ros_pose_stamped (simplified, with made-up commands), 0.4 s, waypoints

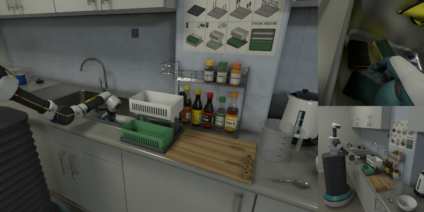R 559 -234 725, -11 -8 -99, 37 92 -11, 69, tips 15 5 124, 23 89 126, 6 89 125, -10 40 66, -22 39 59. Base. Camera -319 -1101 1376, 81 44 -38, 47 -88 -1
pose: {position: {x: 0.5589, y: -0.2339, z: 0.7249}, orientation: {x: -0.194, y: -0.979, z: 0.049, w: 0.045}}
gripper: {position: 0.0689}
thumb: {thumb_x: 0.0154, thumb_y: 0.0046, thumb_z: 0.1245}
index: {index_x: 0.0234, index_y: 0.0885, index_z: 0.1257}
middle: {middle_x: 0.0062, middle_y: 0.0885, middle_z: 0.1252}
ring: {ring_x: -0.0098, ring_y: 0.0402, ring_z: 0.0657}
little: {little_x: -0.0217, little_y: 0.0389, little_z: 0.0595}
base: {forward: 0.0000, left: 0.0000, turn_left: 0.000}

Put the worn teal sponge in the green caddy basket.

pose: {position: {x: 0.5593, y: -0.2342, z: 0.7005}, orientation: {x: -0.189, y: -0.980, z: 0.043, w: 0.050}}
gripper: {position: 0.0690}
thumb: {thumb_x: 0.0155, thumb_y: 0.0044, thumb_z: 0.1244}
index: {index_x: 0.0242, index_y: 0.0890, index_z: 0.1250}
middle: {middle_x: 0.0062, middle_y: 0.0894, middle_z: 0.1254}
ring: {ring_x: -0.0098, ring_y: 0.0402, ring_z: 0.0658}
little: {little_x: -0.0215, little_y: 0.0389, little_z: 0.0596}
